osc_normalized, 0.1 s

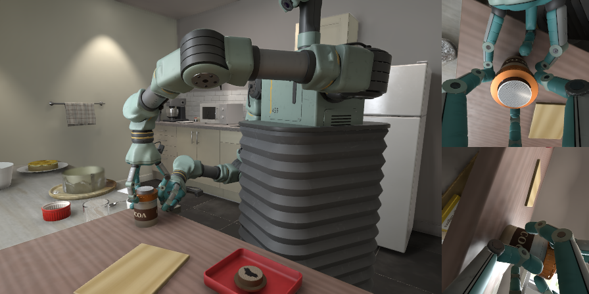R 464 -90 27, 51 79 -35, 46 9 88, 77, tips 0 29 102, 23 13 147, -74 42 145. L 506 -84 90, 0 -1 -100, -98 19 0, 69, tips 0 42 146, 39 -21 146, -35 -21 146. Base. Camera 578 672 341, -37 -92 -16, -93 37 0

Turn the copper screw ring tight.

[-0.058, -0.094, 0.059, 0.000, 0.000, 0.000, -0.08, 0.000, 0.000, 0.000, 0.000, 0.000, 0.000, 0.000, 0.000, 0.000, 0.000, -0.001, 0.013, 0.000, 0.000, 0.000, -0.04, 0.000, 0.013, 0.000, 0.012, -0.003, 0.000, -0.012, -0.008, 0.000, 0.000, 0.000, 0.000]
